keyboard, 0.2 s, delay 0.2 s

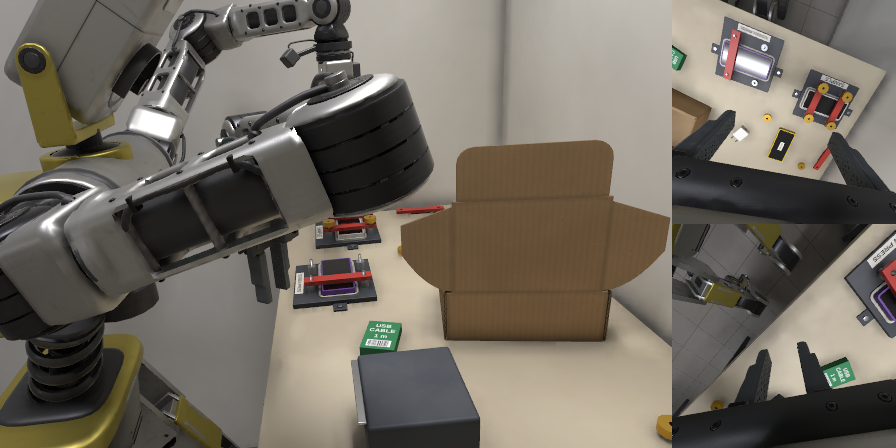R -116 310 597, 0 100 0, 49 0 87, 32. L -7 150 923, 0 100 0, -16 0 99, 110. Base. Camera 423, -3 35 94, 100 9 0

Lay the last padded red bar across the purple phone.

L> w1 B 10 0 -3.3
